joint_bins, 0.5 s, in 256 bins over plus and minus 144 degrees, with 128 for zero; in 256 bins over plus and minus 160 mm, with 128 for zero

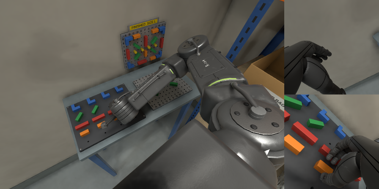R joints 75 46 -112 129 22 -80 107, 418 -142 924, 0 0 -100, 99 -15 0, 26, tips 13 20 104, 20 59 105, 5 58 105, -8 34 55, -18 33 50. L joints 143 61 -128 129 81 -67 67, 460 221 1209, 0 0 -100, -100 0 0, 81, tips 13 10 103, 18 -89 104, 3 -90 105, -11 -90 102, -24 -88 86. Torso joints 818. Base. Head -38 53. Camera 111 -46 1480, 47 -38 -80, -62 -78 0

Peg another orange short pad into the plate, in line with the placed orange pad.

127 128 128 127 127 128 128 36 128 131 128 128 124 128 128 123 128 128 128 128 128 128 128 128 128 128 128 128 128 128 255 128 128 128 128 128 128 128 128 128 128 128 128 128 128 128 128 128 128 128 128 128
